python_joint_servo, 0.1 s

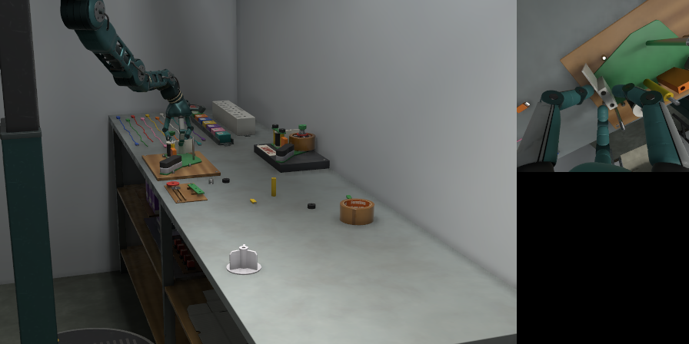R joints -55 45 39 -22 -54 -148, 439 438 863, -2 -11 -99, -87 -49 7, 33, tips 0 -25 152, 22 13 152, -22 13 153. Torso joints 740. Base. Camera -117 -2298 1526, 29 92 -27, 95 -30 0
arm.servo_j([-0.956, 0.791, 0.675, -0.389, -0.946, -2.587])
arm.gripper.move(0.033)
arm.move_thumb(0.000, -0.025, 0.152)
arm.move_index(0.022, 0.013, 0.152)
arm.move_middle(-0.022, 0.013, 0.153)
torso.move(0.740)
base.move(0.000, 0.000, 0.000)

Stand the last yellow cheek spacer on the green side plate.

arm.servo_j([-0.952, 0.752, 0.855, -0.357, -1.076, -2.646])
arm.gripper.move(0.036)
arm.move_thumb(0.000, -0.026, 0.152)
arm.move_index(0.023, 0.014, 0.152)
arm.move_middle(-0.023, 0.014, 0.153)
